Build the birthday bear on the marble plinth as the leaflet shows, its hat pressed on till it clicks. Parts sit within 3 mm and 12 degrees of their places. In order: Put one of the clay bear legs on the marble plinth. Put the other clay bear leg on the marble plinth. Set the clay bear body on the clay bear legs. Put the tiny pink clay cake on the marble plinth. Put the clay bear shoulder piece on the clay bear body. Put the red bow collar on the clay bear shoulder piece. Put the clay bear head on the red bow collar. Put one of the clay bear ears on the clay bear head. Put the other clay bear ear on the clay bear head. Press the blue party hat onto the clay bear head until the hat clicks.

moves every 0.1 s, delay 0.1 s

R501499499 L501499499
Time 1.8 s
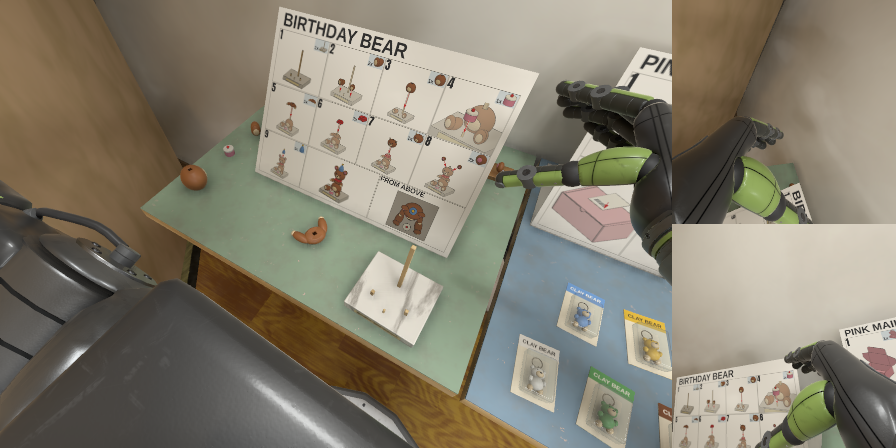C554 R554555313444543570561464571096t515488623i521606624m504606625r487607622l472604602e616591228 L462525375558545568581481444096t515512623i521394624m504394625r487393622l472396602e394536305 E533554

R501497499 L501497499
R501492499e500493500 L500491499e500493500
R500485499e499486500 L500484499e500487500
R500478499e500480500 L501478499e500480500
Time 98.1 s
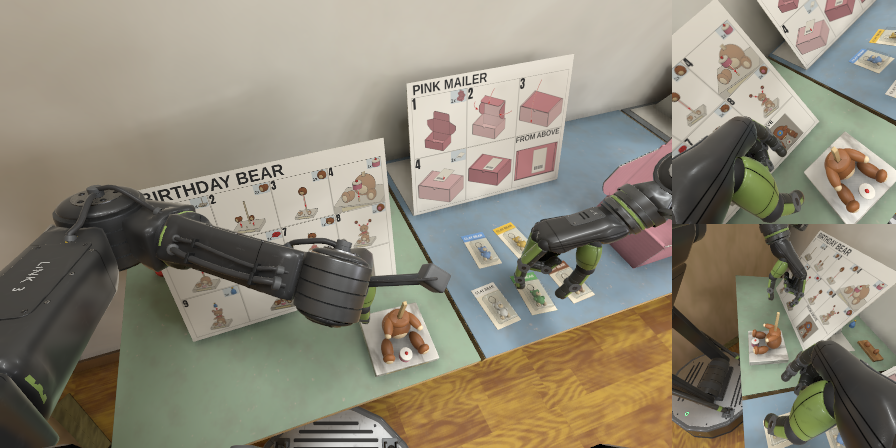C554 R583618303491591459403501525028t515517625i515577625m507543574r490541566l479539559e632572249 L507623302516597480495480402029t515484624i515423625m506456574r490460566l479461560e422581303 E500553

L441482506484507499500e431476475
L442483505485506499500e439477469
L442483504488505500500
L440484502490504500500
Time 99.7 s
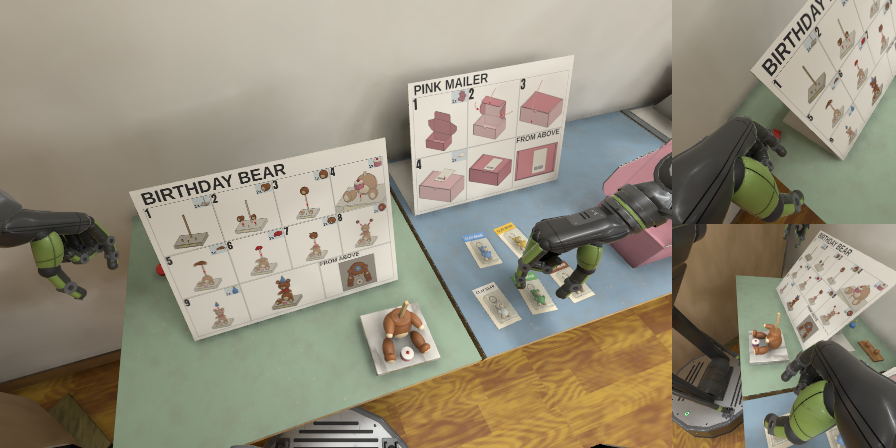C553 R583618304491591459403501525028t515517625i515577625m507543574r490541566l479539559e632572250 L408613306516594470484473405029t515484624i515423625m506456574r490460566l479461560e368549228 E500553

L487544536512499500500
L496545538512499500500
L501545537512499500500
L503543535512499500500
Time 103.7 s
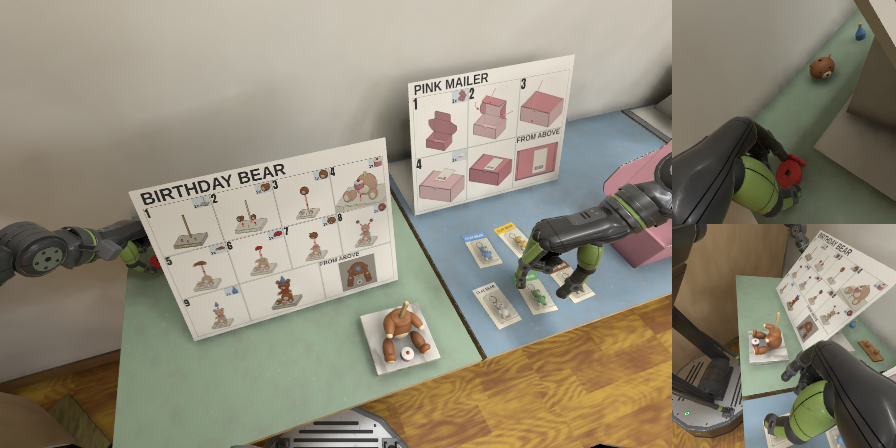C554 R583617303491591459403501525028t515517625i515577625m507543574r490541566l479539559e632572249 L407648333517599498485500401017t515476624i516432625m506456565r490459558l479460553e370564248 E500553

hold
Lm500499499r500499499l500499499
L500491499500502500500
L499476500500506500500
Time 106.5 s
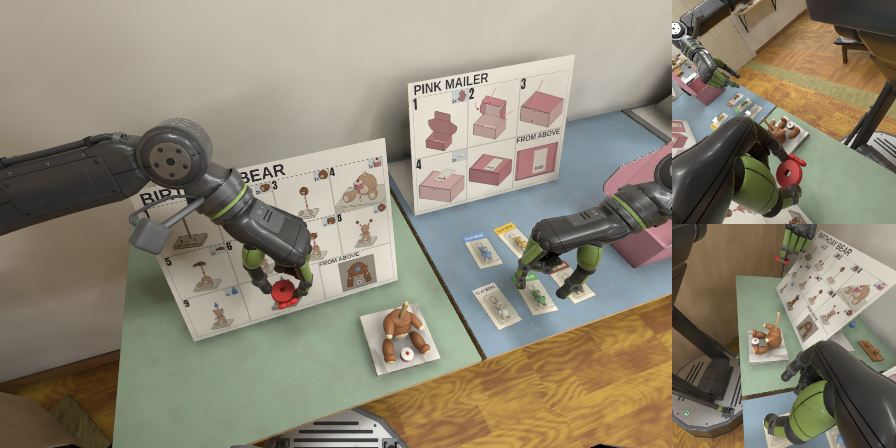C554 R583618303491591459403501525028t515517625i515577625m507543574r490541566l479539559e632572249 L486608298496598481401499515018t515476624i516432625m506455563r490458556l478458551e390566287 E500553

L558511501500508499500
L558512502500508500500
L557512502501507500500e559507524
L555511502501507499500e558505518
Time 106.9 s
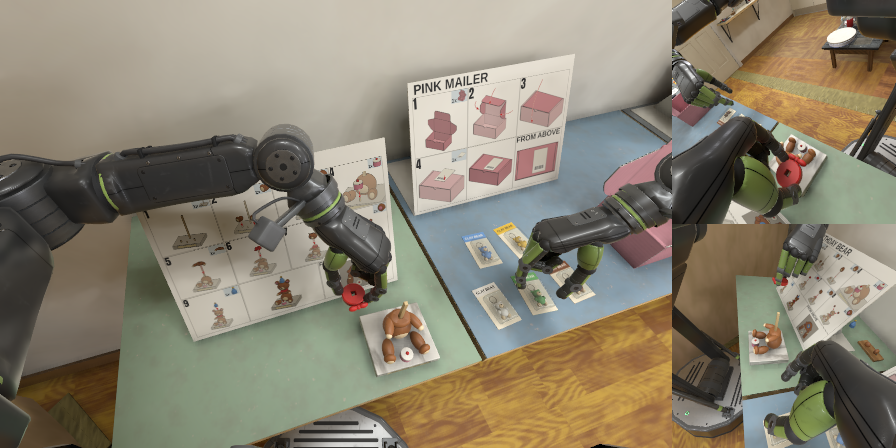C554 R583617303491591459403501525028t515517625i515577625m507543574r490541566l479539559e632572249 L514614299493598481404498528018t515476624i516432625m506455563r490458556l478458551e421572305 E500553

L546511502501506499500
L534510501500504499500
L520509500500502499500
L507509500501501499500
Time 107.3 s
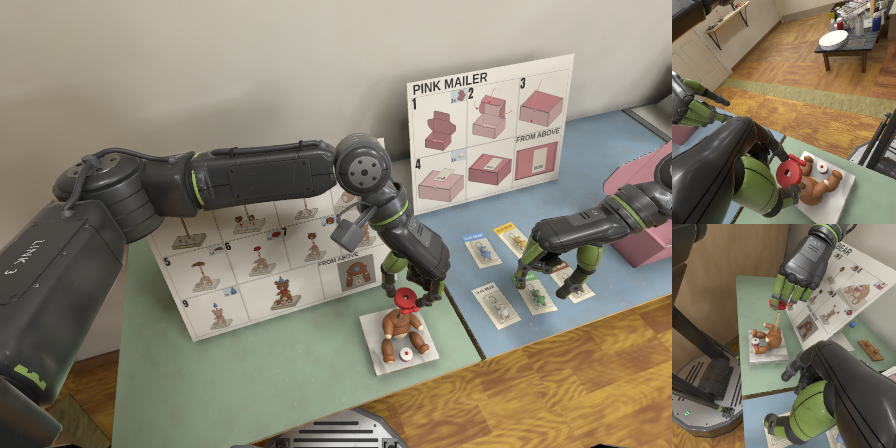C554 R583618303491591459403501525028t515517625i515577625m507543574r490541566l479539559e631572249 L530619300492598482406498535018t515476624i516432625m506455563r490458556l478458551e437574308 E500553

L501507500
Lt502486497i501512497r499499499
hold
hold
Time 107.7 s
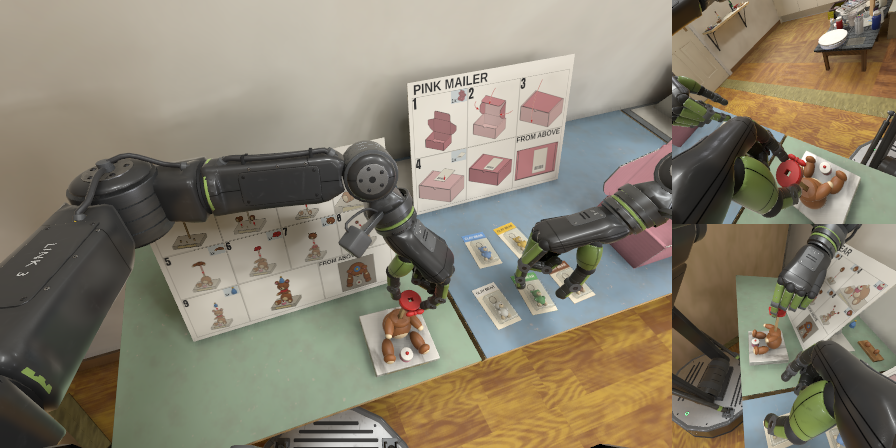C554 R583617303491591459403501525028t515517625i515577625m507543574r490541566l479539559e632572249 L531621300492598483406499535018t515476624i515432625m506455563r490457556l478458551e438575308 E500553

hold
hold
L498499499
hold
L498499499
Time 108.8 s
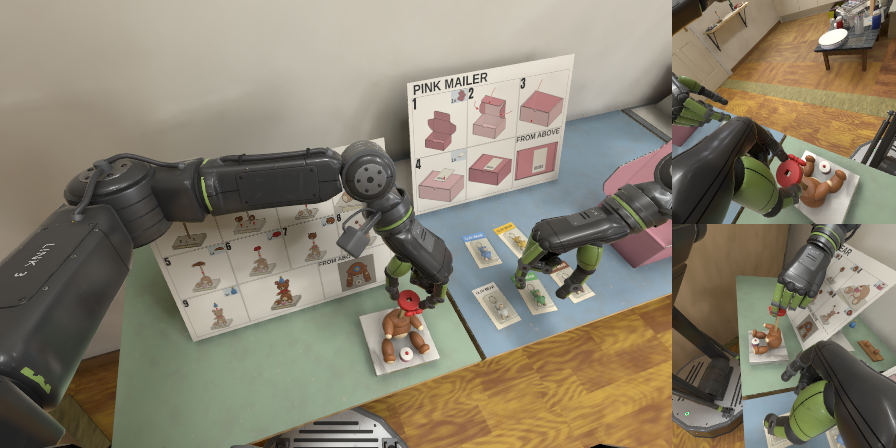C554 R583618303491591459403501525028t515517625i515577625m507543574r490541566l479539559e632572249 L530621300492598483407499535018t515476624i515432625m506455563r490457556l478458551e438575308 E500553

L498503499
L499504499
L499504499
L499504499
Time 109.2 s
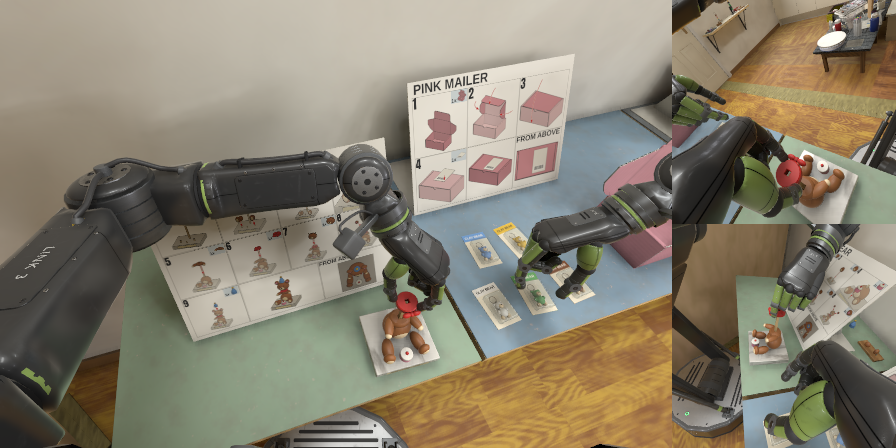C554 R583617303491591459403501525028t515517625i515577625m507543574r490541566l479539559e632572249 L530622300493598482407500536018t516476624i515432625m506455563r490457556l478458551e437577308 E500553

L499506499
L499499499
Lt499485496
hold
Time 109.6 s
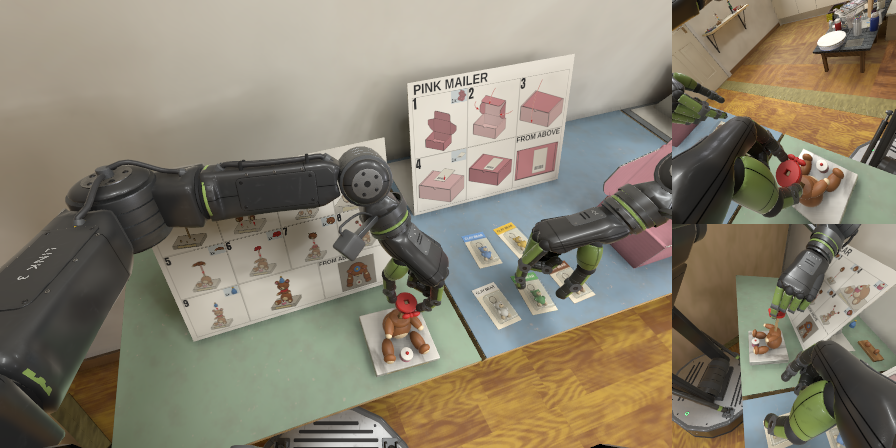C554 R583618303491591459403501525028t515517625i515577625m507543574r490541566l479539559e632572249 L530623300493598482407500536018t516476624i515432625m506455563r490457556l478458551e437577307 E500553

hold
hold
hold
L500495499
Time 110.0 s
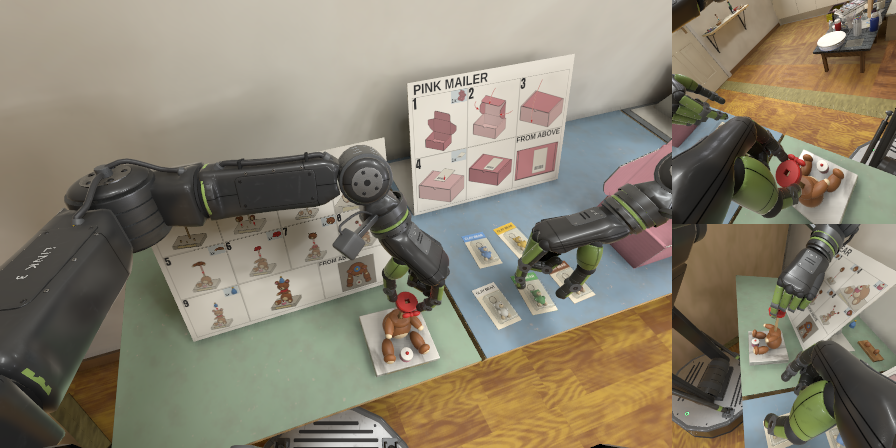C554 R583617303491591459403501525028t515517625i515577625m507543574r490541566l479539559e632572249 L530623300493598482407500536017t515476624i515432625m506455563r490457556l478458551e437577308 E500553

L500493499
L499494499
hold
hold
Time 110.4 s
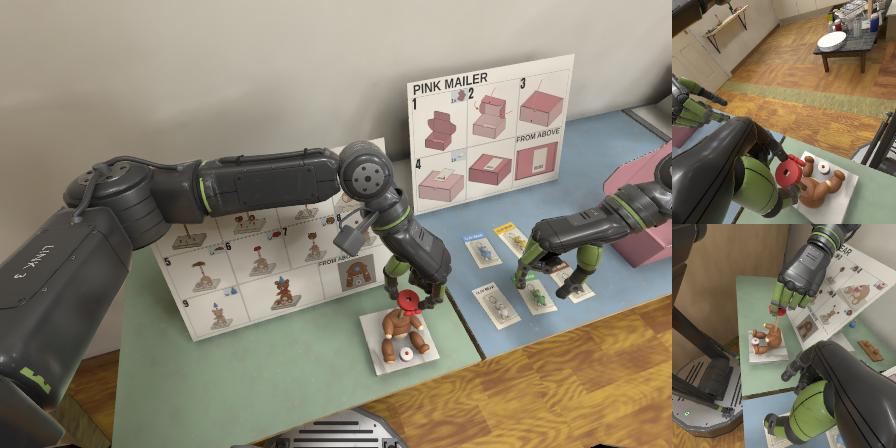C554 R583618303491591459403501525028t515517625i515577625m507543574r490541566l479539559e632572249 L530621300493598482407500536017t514476624i515431625m506455563r490457556l478458551e437576308 E500553

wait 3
L499500499499499500500
L499500499497498500500
L499501499497498500500
L499503500
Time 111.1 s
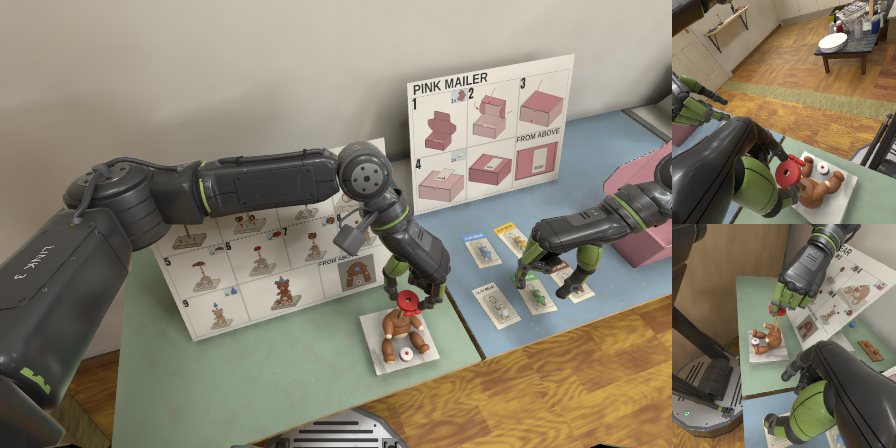C554 R583617303491591459403501525028t515517625i515577625m507543574r490541566l479539559e632572249 L530621300493598480406501535017t514476624i515431625m506455563r490457556l478458551e437577308 E500553

L499504499
L499504499
L499504499
L499505499
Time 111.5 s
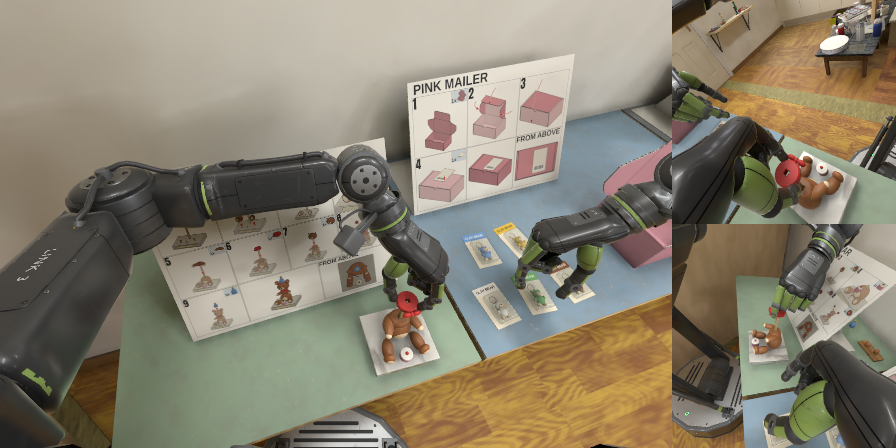C554 R583617303491591459403501525028t515517625i515577625m507543574r490541566l479539559e632572249 L530623300493597478406501534017t515476624i515431625m506455563r490457556l478458551e437578307 E500553

L499498499
hold
hold
hold
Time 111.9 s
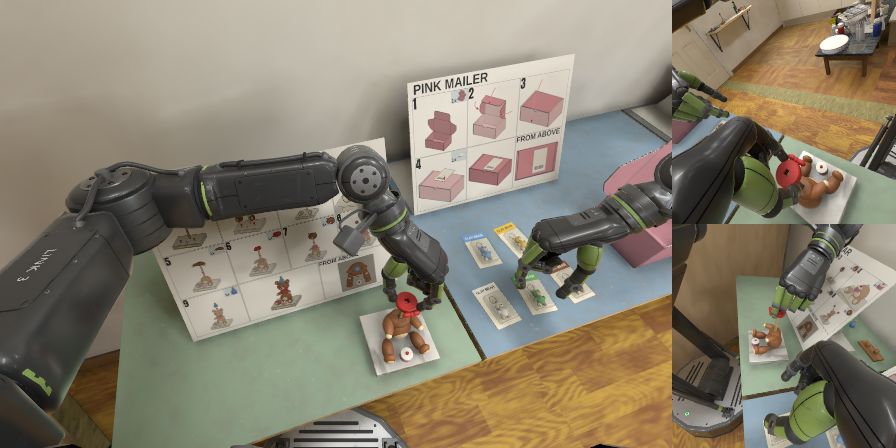C554 R583618303491591459403501525028t515517625i515577625m507543574r490541566l479539559e632572249 L529623300493597478406501534017t515476624i515431625m506455563r490457556l478458551e437578307 E500553

hold
hold
L499496499
L499494499
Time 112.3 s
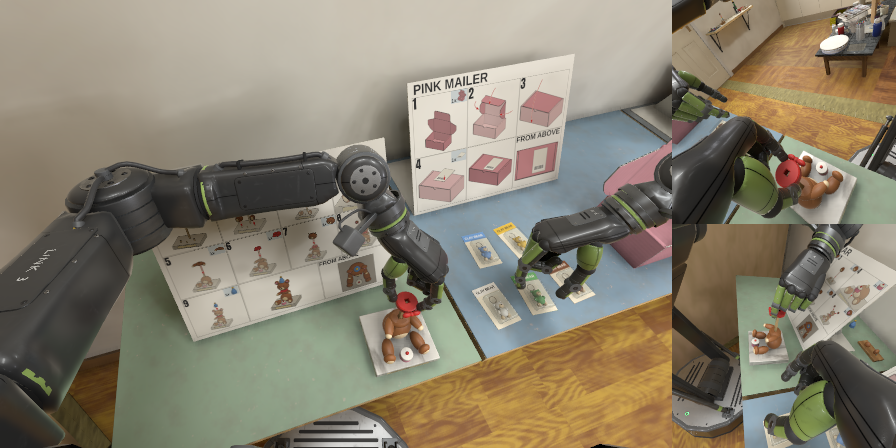C554 R583617303491591459403501525028t515517625i515577625m507543574r490541566l479539559e632572249 L529622300493597478406501534017t515476624i515431625m506455563r490457556l478458551e437578307 E500553

L499495499
Lt501487497i502513497
hold
hold
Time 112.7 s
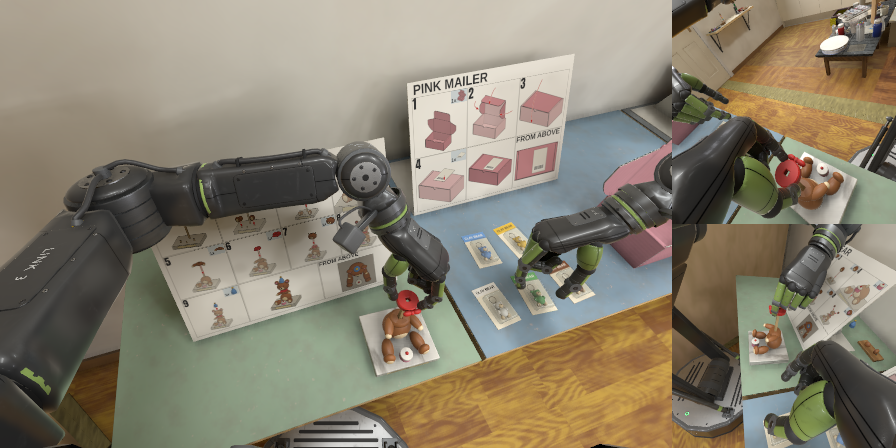C554 R583618303491591459403501525028t515517625i515577625m507543574r490541566l479539559e632572249 L529621300493597478406501534017t514476624i515431625m506455563r490457556l478458551e437577307 E500553

L499499499500500499500
L499499498500499498500
L499501498
L499502499
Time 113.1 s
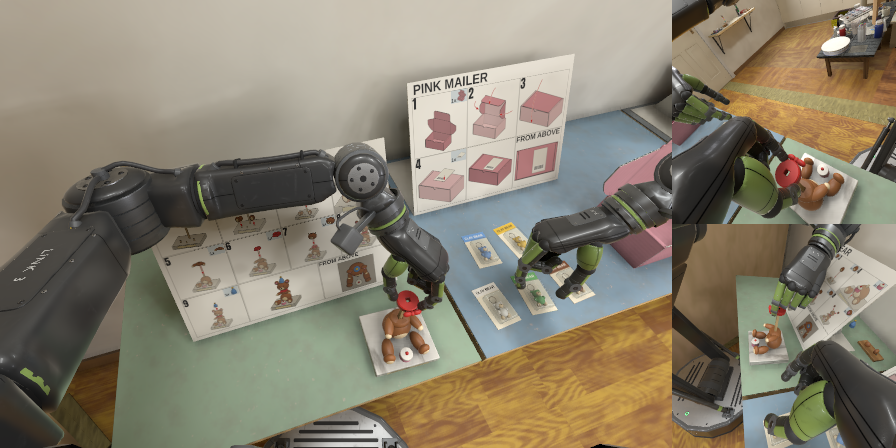C554 R583617303491591459403501525028t515517625i515577625m507543574r490541566l479539559e632572249 L529621300495597478406502533017t514476624i515431625m506455563r490457556l478458551e436578307 E500553

L499503499
L499504499
L499504499
L499505499
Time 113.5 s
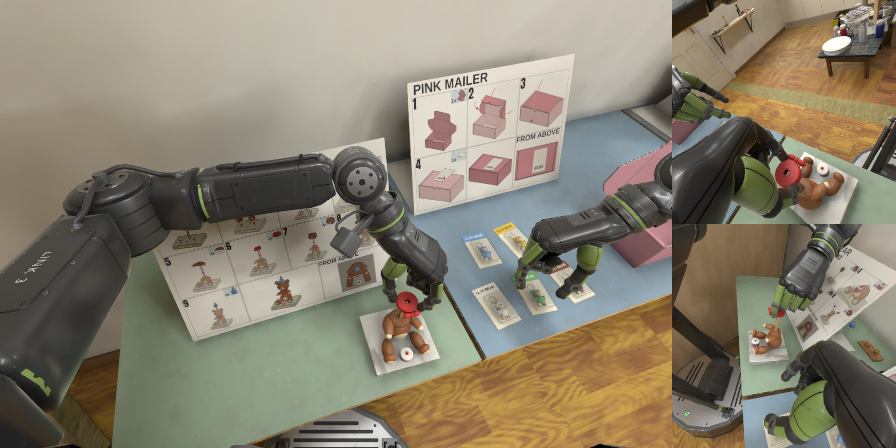C554 R583617303491591459403501525028t515517625i515577625m507543574r490541566l479539559e632572249 L530623300495597478406503533017t515476624i515431625m506455563r490457556l478458551e436579307 E500553

L499499499
hold
hold
hold
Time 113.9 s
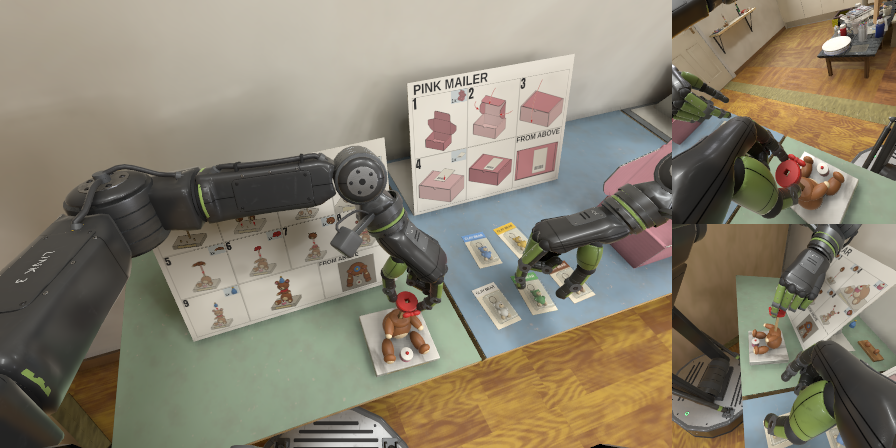C554 R583618303491591459403501525028t515517625i515577625m507543574r490541566l479539559e632572249 L529623300495597478406502533017t515476624i515432625m506455563r490457556l478458551e436579307 E500553

hold
hold
L499496498
L499493498
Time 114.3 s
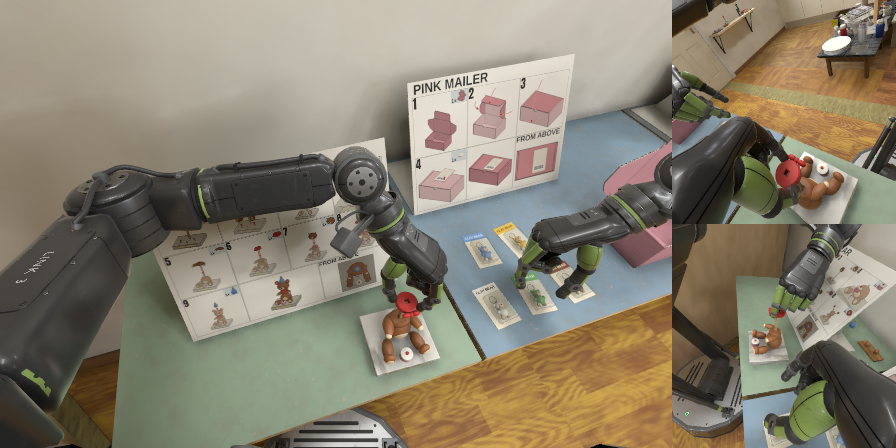C554 R583617303491591459403501525028t515517625i515577625m507543574r490541566l479539559e632572249 L529623300495597478406502533017t514476624i515432625m506455563r490457556l478458551e436579307 E500553

L499494499
L499497499
Lt502486497
hold
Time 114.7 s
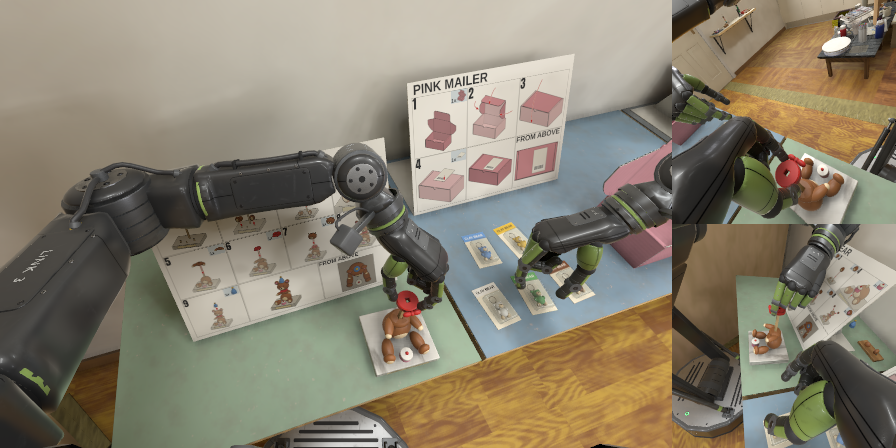C554 R583618303491591459403501525028t515517625i515577625m507543574r490541566l479539559e632572249 L529621299495597478406502533017t514476624i515432625m506455563r490457556l478458551e436578307 E500553

L499499499500500499500
L499499500500500498500
L499500500500500498500
L499502499
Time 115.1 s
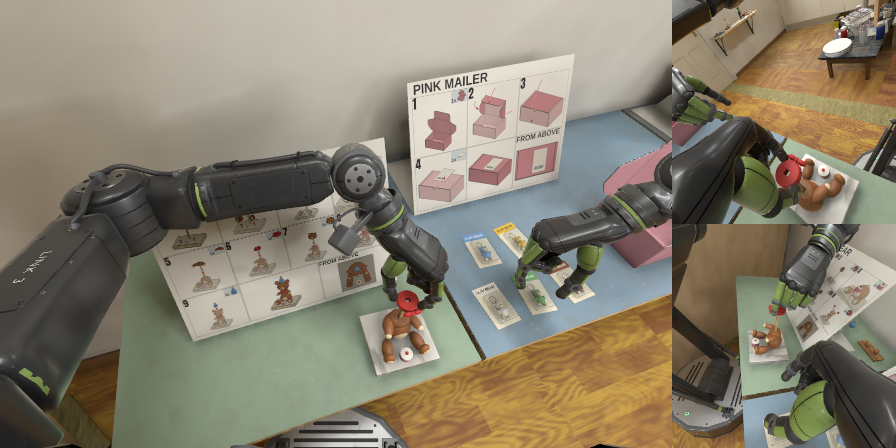C554 R583617303491591459403501525028t515517625i515577625m507543574r490541566l479539559e632572249 L530621300497598478406504533017t515476624i515431625m506455563r490457556l478458551e435579307 E500553

L499503499500500499500
L499504499
L499504499
L499504499
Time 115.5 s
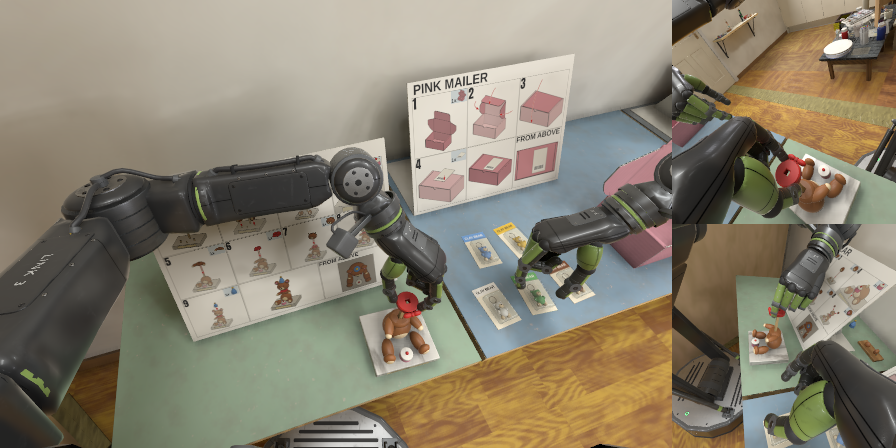C554 R583617303491591459403501525028t515517625i515577625m507543574r490541566l479539559e632572249 L530623300498598478406505533017t516476624i515432625m506455563r490457556l478458551e435580306 E500553

L499499499
hold
hold
hold
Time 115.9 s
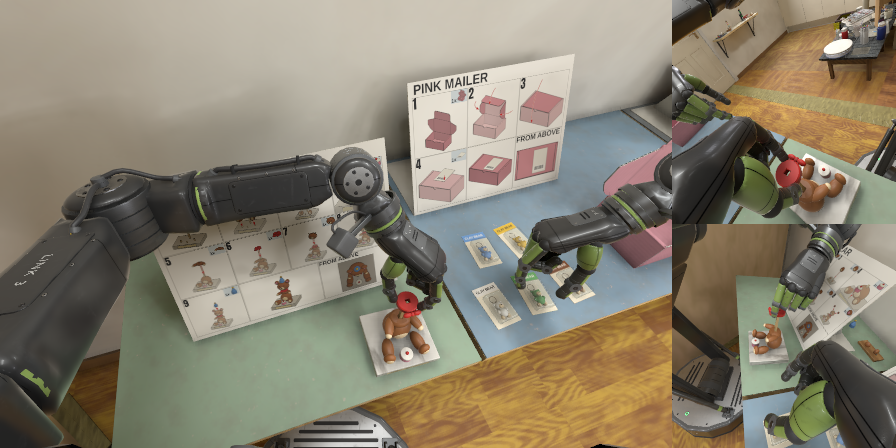C554 R583618303491591459403501525028t515517625i515577625m507543574r490541566l479539559e632572249 L530622300497598478406505533017t516476624i515432625m506455563r490457556l478458551e435580306 E500553

hold
hold
hold
L499499499500501500500
L498499499500502501500
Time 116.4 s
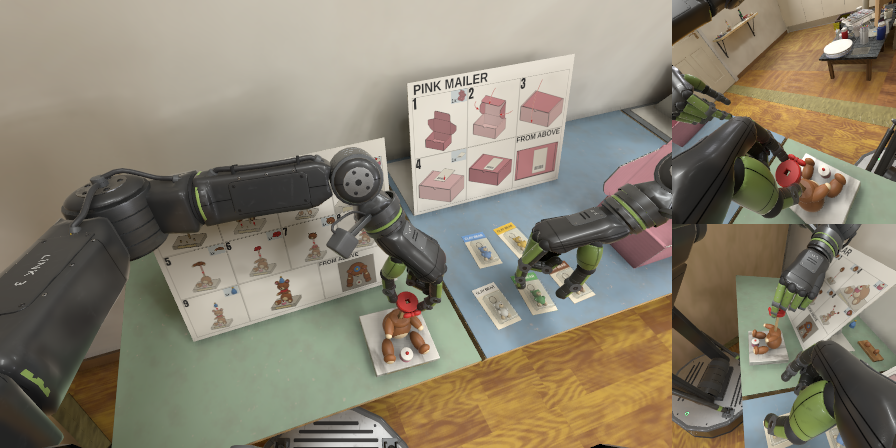C554 R583617303491591459403501525028t515517625i515577625m507543574r490541566l479539559e632572249 L530622300498598478406505533017t516476624i515432625m506455563r490457556l478458551e435580306 E500553

L498501499501502501500
L499503499
L499504498
L499505499
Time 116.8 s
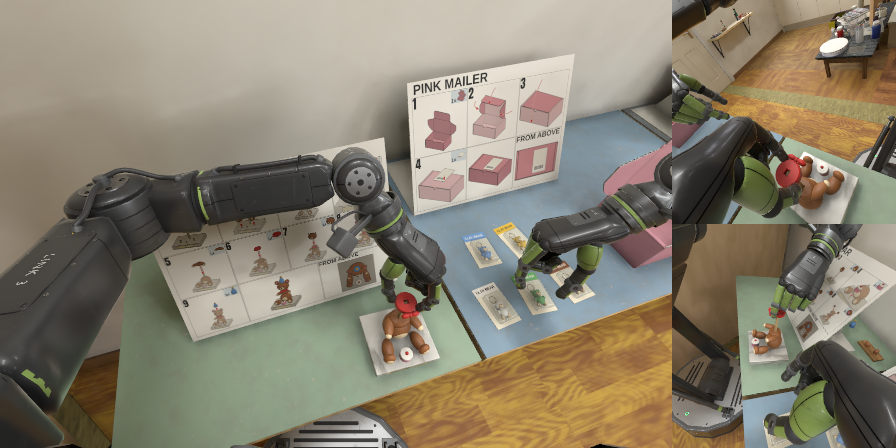C554 R583618303491591459403501525028t515517625i515577625m507543574r490541566l479539559e632572249 L529624300496598479407504535017t515476624i515432625m506455563r490457556l478458551e436580306 E500553

L499504499
hold
hold
hold
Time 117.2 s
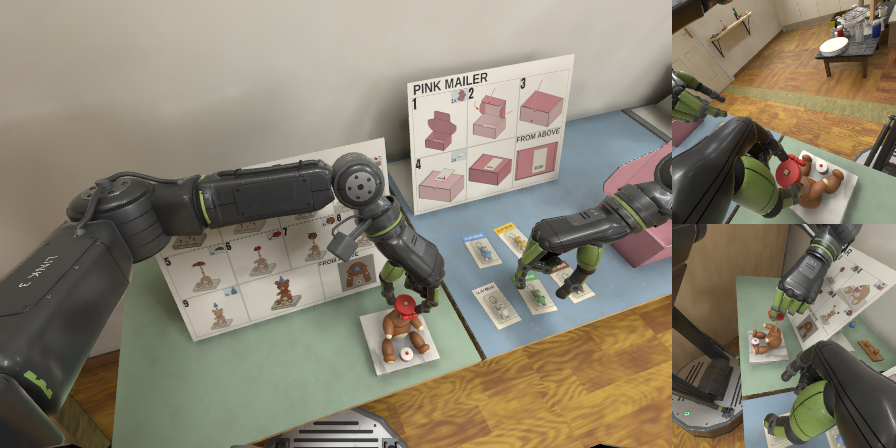C554 R583617303491591459403501525028t515517625i515577625m507543574r490541566l479539559e632572249 L529625300496598479407504535017t515476624i515432625m506455563r490457556l478458551e436581306 E500553

L499505499
L499511498
L499515498
L499516499
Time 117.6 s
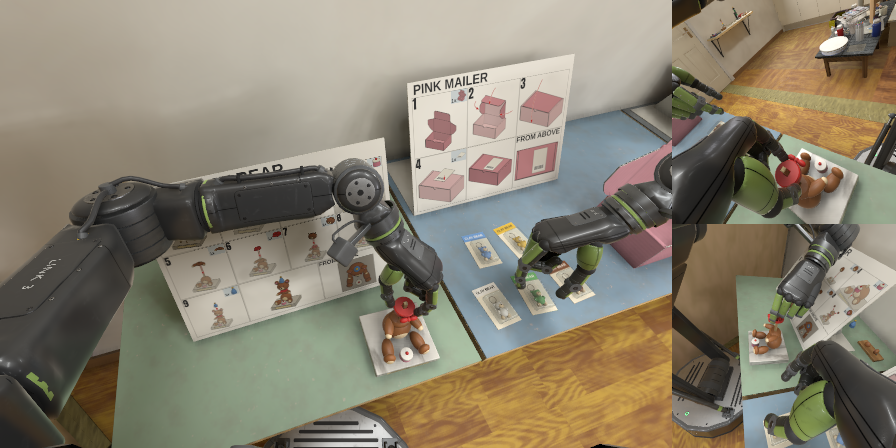C554 R583617303491591459403501525028t515517625i515577625m507543574r490541566l479539559e632572249 L529629300496598479407504535017t515476624i515432625m506455563r490457556l478458551e436583305 E500553

L499516499
L499515499
L499512499
L499509499t500487497i502513496
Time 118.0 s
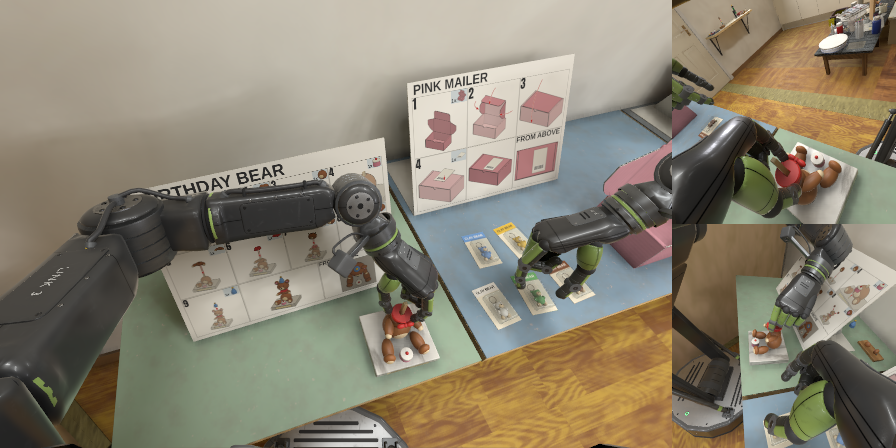C554 R583617303491591459403501525028t515517625i515577625m507543574r490541566l479539559e632572249 L529635300496598479407504536017t515476624i515432625m506455563r490457556l478458551e436586304 E500553

hold
hold
hold
Lt500490498i501510498
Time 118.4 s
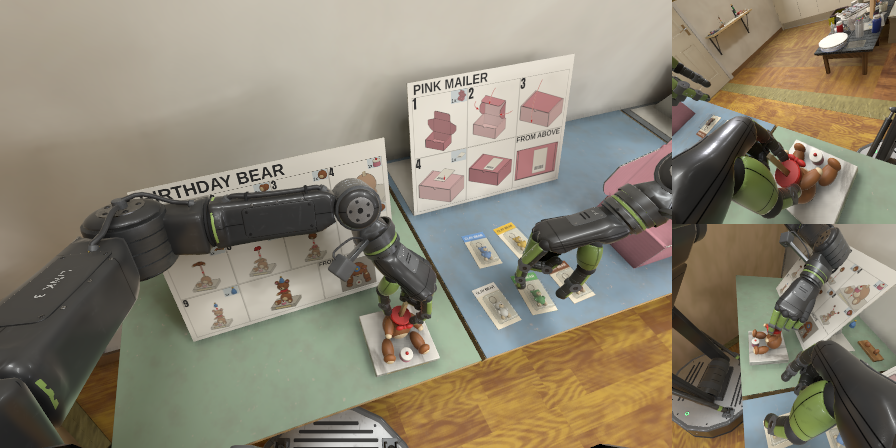C554 R583617303491591459403501525028t515517625i515577625m507543574r490541566l479539559e632572249 L529637300496598479407504536017t514476624i515432625m506455563r490457556l478458551e436587303 E500553

Lt500497499i500503499
Lt500501500i500499500
Lt500503500i500497500
Lt500504500i500496500
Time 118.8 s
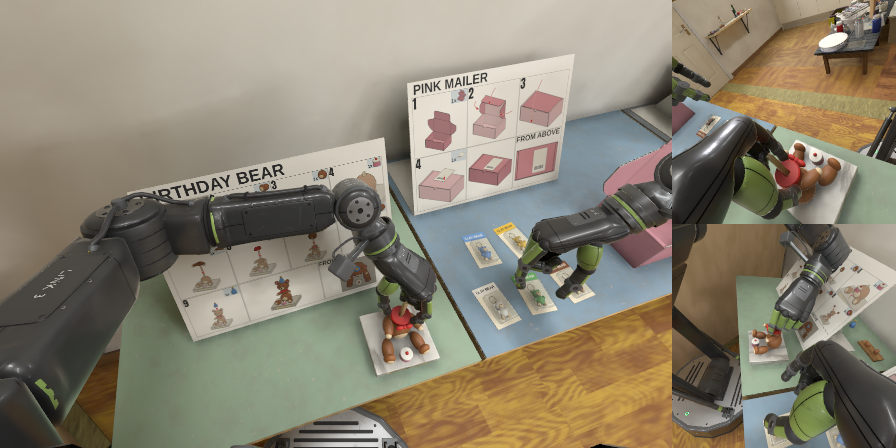C554 R583618303491591459403501525028t515517625i515577625m507543574r490541566l479539559e632572249 L529637300496598479407504536020t514478624i515430625m506455563r490457556l478458551e436587303 E500553

hold
Lt500503500m500501503r500502502l500501502
Li500498500m500500506r500501504l500501503
L499498499t501501500m500500506r501503505l501502506
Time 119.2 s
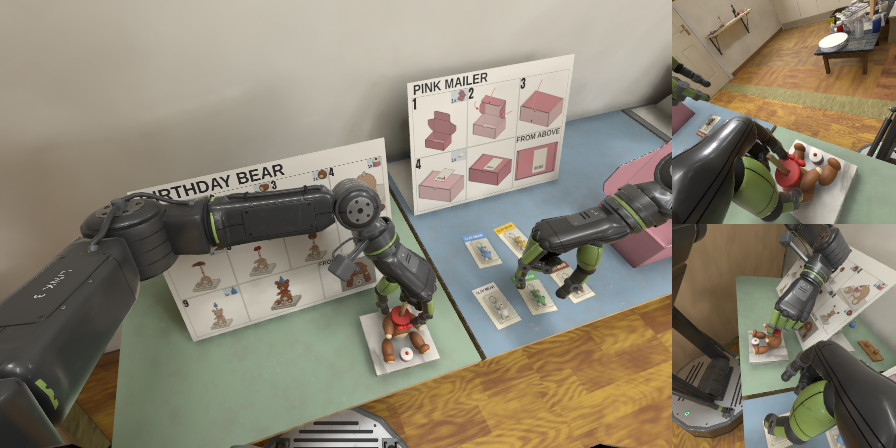C554 R583617303491591459403501525028t515517625i515577625m507543574r490541566l479539559e632572249 L529637300496598479407504536025t514481624i515427625m506456565r490458557l478459552e436587303 E500553

L500490501m500500506r500501506l501501504
L500480503t501506500i500493500m500501505r500500504l500499503
L499469507501500500500t500513501i500487501m500500504r500499503l500500502e500482508
L497461512502500499500t500511500r500500502e500476510
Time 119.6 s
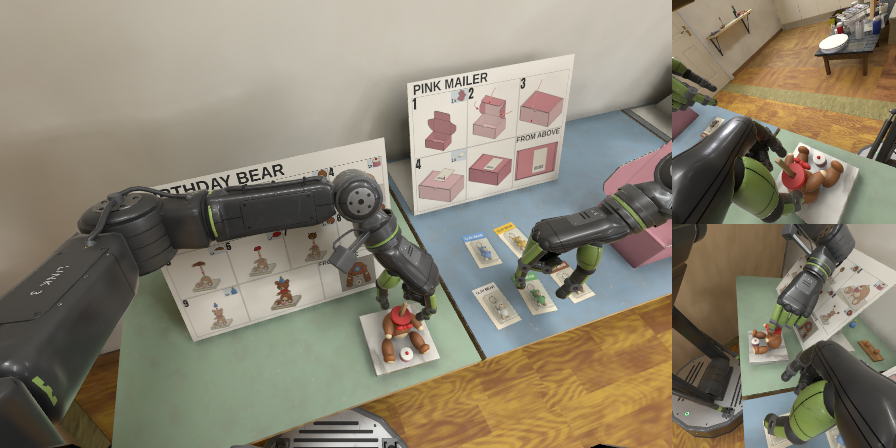C554 R583617303491591459403501525028t515517625i515577625m507543574r490541566l479539559e632572249 L529630302496598479407504536035t515487624i515418625m506457573r490459564l478460557e436583305 E500553

L494454518505501498500m500500501r500500502
L492449523507501498500l501500501
L490447525508501498500t500501500r500500501l501500501
L489447525507502497500
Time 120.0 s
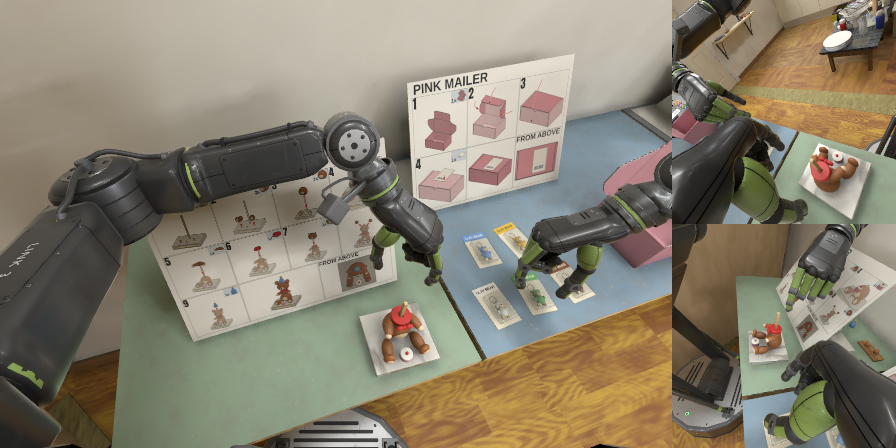C554 R583617303491591459403501525028t515517625i515577625m507543574r490541566l479539559e632572249 L527609311499599488407503537045t515494624i515412626m506457574r490459566l479460559e434571309 E500553

L486448526508502497500l500501501e494469505
L483450527508502497500
L476454529509501497500
L469460529509501497500
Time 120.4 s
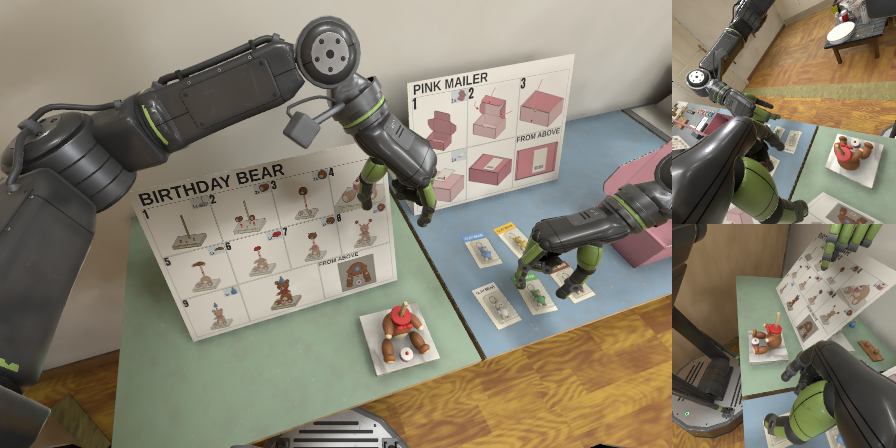C554 R583617303491591459403501525028t515517625i515577625m507543574r490541566l479539559e632572249 L520588324503600500408503539045t515494624i515412626m506457574r490460566l479461560e429559310 E500553

L460468530509502497500
L454477529508502497500
L450486527508502497500e470496490
L447493526508502497500e467498487
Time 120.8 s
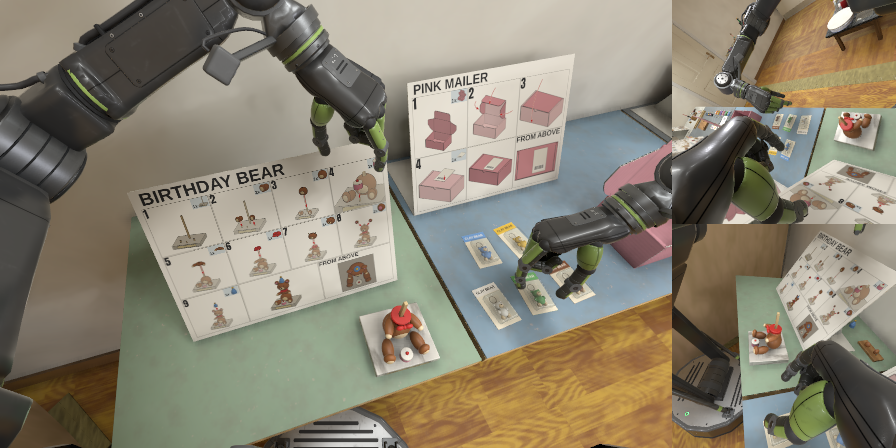C554 R583617303491591459403501525028t515517625i515577625m507543574r490541566l479539559e632572249 L501577337508599513409502542045t515494624i515412626m506457574r490460566l479461560e418556306 E500553

L446497524507502497500
L445498524507501497500
L445499524507501497500
L444501524507501497500
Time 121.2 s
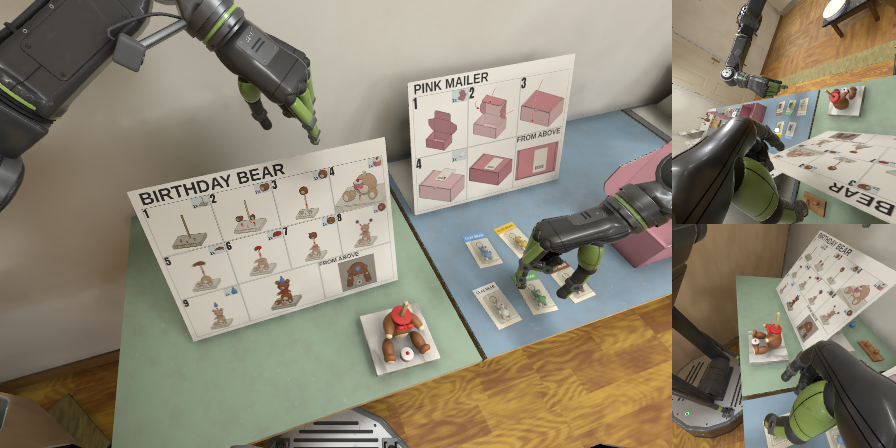C554 R583617303491591459403501525028t515517625i515577625m507543574r490541566l479539559e632572249 L481576347513597522410502544045t515494624i515412626m506457574r490460566l479461560e408556301 E500553

L445504523507502497500e480503486
L446510523508502497500e482503487
L451521521508502497500e484509486
L456533518509502496500
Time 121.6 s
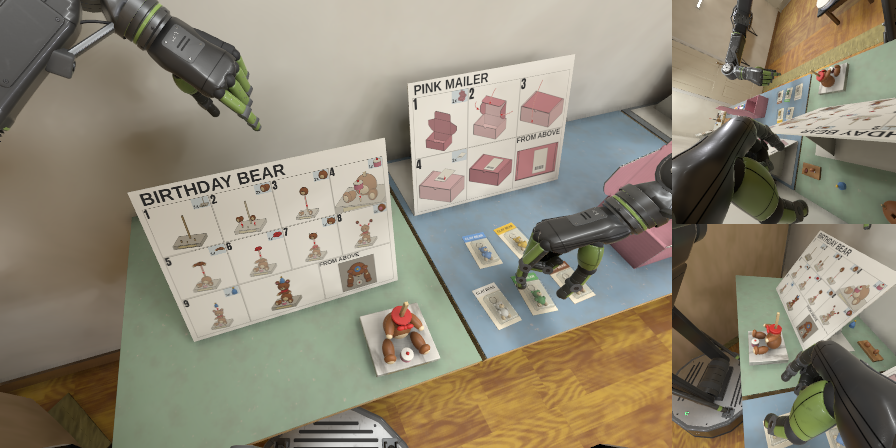C554 R583617303491591459403501525028t515517625i515577625m507543574r490541566l479539559e632572249 L456581359519593533412501547045t515494624i515412626m506457574r490460566l479461560e397560294 E500553

L467543514509502496500
L478552509508501497500
L488558504508501497500
L495558501507501497500e496527487
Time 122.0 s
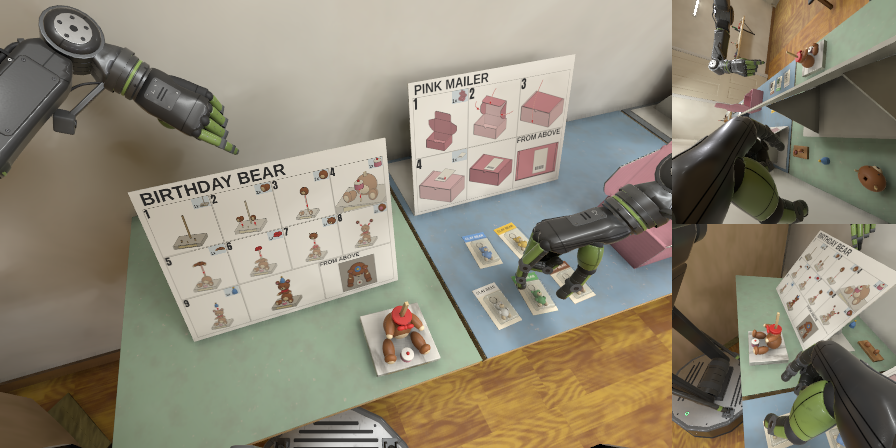C554 R583617303491591459403501525028t515517625i515577625m507543574r490541566l479539559e632572249 L445603364525587543413500550045t515494624i515412626m506457574r490460566l479461560e393571288 E500553

L499559500507502497500e500526489
L499559500507502496500e504527492
L499559499506501496500e506527492
L499554499506501497500
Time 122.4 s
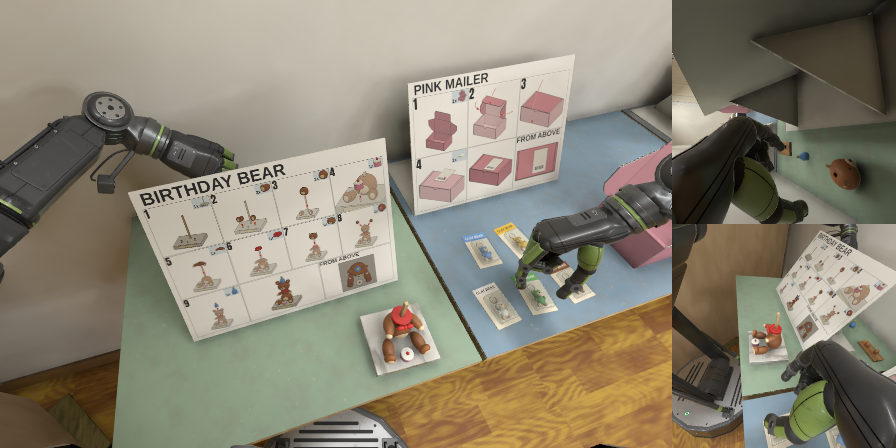C554 R583617303491591459403501525028t515517625i515577625m507543574r490541566l479539559e632572249 L445626364530582549414500552045t515494624i515412626m506457574r490460566l479461560e393580284 E500553

L499542499505501498500
L499530499504501498500
L499518499
L500511499
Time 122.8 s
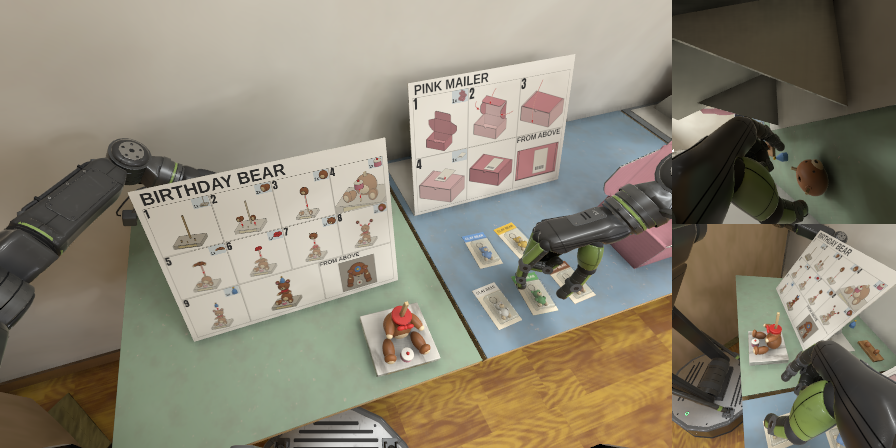C554 R583617303491591459403501525028t515517625i515577625m507543574r490541566l479539559e632572249 L445643365534577554415499553045t515494624i515412626m506457574r490460566l479461560e397590282 E500553

L500504499501500500500
hold
L499499499
hold
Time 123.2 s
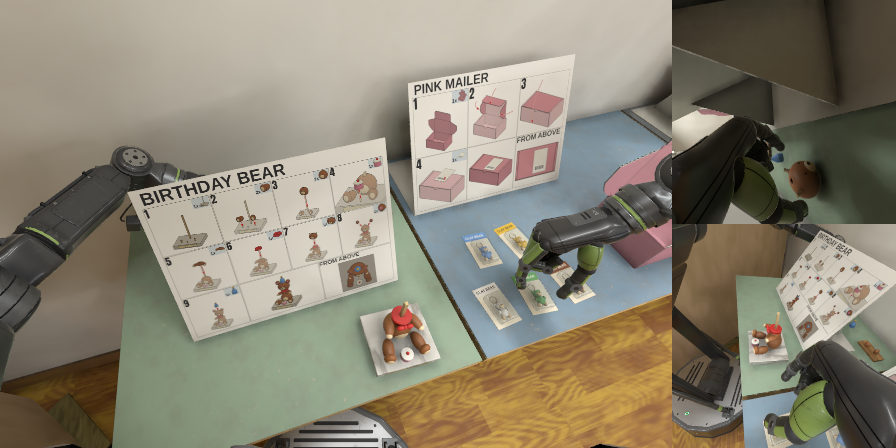C554 R583617303491591459403501525028t515517625i515577625m507543574r490541566l479539559e632572249 L445645365534577555415499553045t515494624i515412626m506457574r490460566l479461560e398590282 E500553

L500500500
L503505504
L506511508
L507514510
L507513510500501500500i500499500
